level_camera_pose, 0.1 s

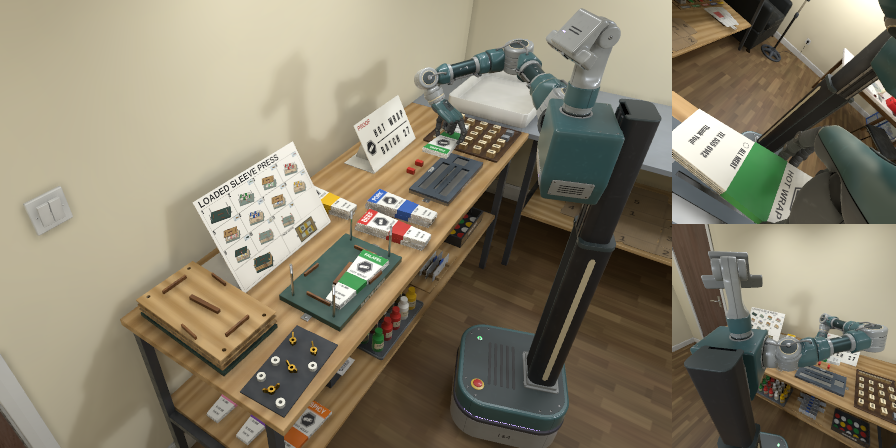R 398 866 1619, 0 100 -1, 83 0 -56, 66, tips 15 6 125, 24 86 125, 6 88 125, -10 43 56, -22 42 51. Base. Camera 1062, 0 61 79, 100 0 0
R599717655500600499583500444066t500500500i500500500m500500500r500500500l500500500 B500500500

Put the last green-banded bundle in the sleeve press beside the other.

R599717655500600499583500444051t501525498i500489500m500487498 B522561501
